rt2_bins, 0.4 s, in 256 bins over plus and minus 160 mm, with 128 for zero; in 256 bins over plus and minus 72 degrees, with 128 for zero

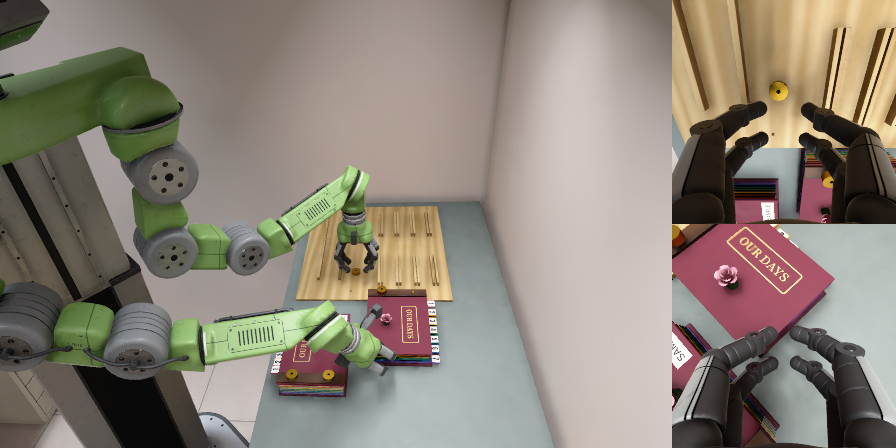R 404 420 63, 3 57 -82, 100 -5 0, 12, tips 18 -14 146, 18 14 147, -18 14 147, -18 -14 147. L 157 613 65, 1 0 -100, 77 63 0, 34, tips 18 24 146, 18 -25 147, -18 -25 146, -18 25 146. Base. Camera 864 -88 904, -61 55 -57, 70 71 -7

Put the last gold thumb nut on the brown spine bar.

0 128 128 128 128 128 128 231 128 128 128 128 128 128 128 128 128 128 128 128 123 131 120 128 128 142 188 128 128 128 128 128 128 128 128 128 128 128 128 128 128 128
